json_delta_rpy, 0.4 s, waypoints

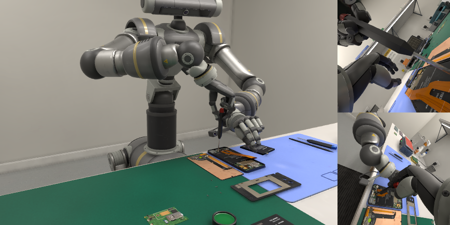R 671 -133 114, 1 0 -100, 32 95 0, 3, tips 13 31 104, 21 46 105, 5 47 105, -9 36 47, -18 35 43. L 780 -107 55, 82 -10 -57, -48 43 -76, 19, tips 13 -24 104, 20 -55 105, 6 -55 105, -8 -34 56, -18 -32 50. Camera 1250 -619 298, -86 46 -23, 48 88 0

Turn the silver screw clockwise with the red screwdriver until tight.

{"right": {"position": {"x": 2.8, "y": -1.4, "z": -0.2}, "grip": 0.00, "thumb": {"thumb_x": 1.0, "thumb_y": 8.9, "thumb_z": -2.9}, "index": {"index_x": -1.6, "index_y": -5.8, "index_z": -2.1}, "middle": {"middle_x": 0.0, "middle_y": -3.5, "middle_z": -1.5}, "ring": {"ring_x": -0.2, "ring_y": 0.2, "ring_z": -0.1}, "little": {"little_x": 0.3, "little_y": 0.0, "little_z": -0.1}}, "left": {"position": {"x": 0.0, "y": 0.1, "z": 0.1}, "thumb": {"thumb_x": 0.4, "thumb_y": 0.8, "thumb_z": 0.0}, "index": {"index_x": 0.7, "index_y": 0.2, "index_z": -0.2}, "middle": {"middle_x": 0.0, "middle_y": -0.1, "middle_z": 0.0}, "ring": {"ring_x": 0.0, "ring_y": -0.1, "ring_z": -0.5}, "little": {"little_x": 0.2, "little_y": 0.1, "little_z": 0.0}}}
